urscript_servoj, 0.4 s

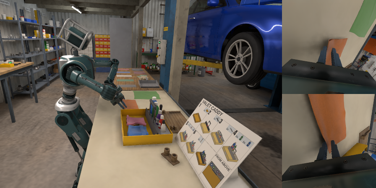R joints 73 40 -105 131 24 -85 10, 410 -119 27, 62 0 -78, 78 1 62, 15. L joints 90 26 -122 128 -148 81 28, 407 84 27, 62 0 -78, 78 0 62, 16. Torso joints 407. Base. Camera 306 -1448 588, 17 93 -31, 99 -16 4
servoj([1.2660, 0.6961, -1.8267, 2.2782, 0.4191, -1.4863, 0.1696]) # right
rq_move(221) # right
servoj([1.5698, 0.4464, -2.1229, 2.2275, -2.5787, 1.4108, 0.4883]) # left
rq_move(217) # left
set_torso([0.407])
set_base([0.000, 0.000, 0.0000])

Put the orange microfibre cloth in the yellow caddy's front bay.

servoj([1.2703, 0.6925, -1.8247, 2.2912, 0.4277, -1.5063, 0.1699]) # right
rq_move(203) # right
servoj([1.5734, 0.4467, -2.1189, 2.2418, -2.5743, 1.4228, 0.4927]) # left
rq_move(203) # left
set_base([0.000, 0.000, 0.0001])
